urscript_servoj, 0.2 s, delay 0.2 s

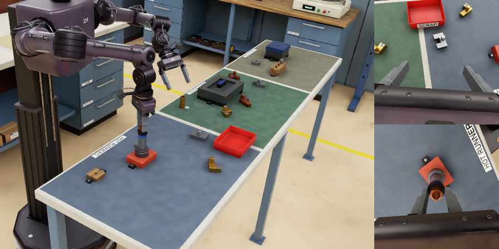R joints 107 29 -114 102 -72 11 112, 470 -113 156, 0 -1 -100, -76 65 0, 33. L joints 22 74 -22 130 -63 -23 -78, 478 234 200, 57 -24 -79, -40 -92 0, 110. Torso joints 801. Base. Camera 1049 -1357 964, -27 83 -50, 93 35 8
servoj([1.8694, 0.5027, -1.9912, 1.7798, -1.2558, 0.1960, 1.9608]) # right
rq_move(178) # right
servoj([0.3862, 1.2896, -0.3790, 2.2773, -1.0960, -0.4077, -1.3528]) # left
rq_move(0) # left
set_torso([0.801])
set_base([0.000, 0.000, 0.0000])

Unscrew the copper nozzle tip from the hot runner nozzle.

servoj([1.8728, 0.4974, -1.9986, 1.7750, -1.2507, 0.2030, 2.3322]) # right
servoj([0.3846, 1.2894, -0.3799, 2.2766, -1.0938, -0.4090, -1.3547]) # left
set_base([0.000, 0.000, -0.0001])
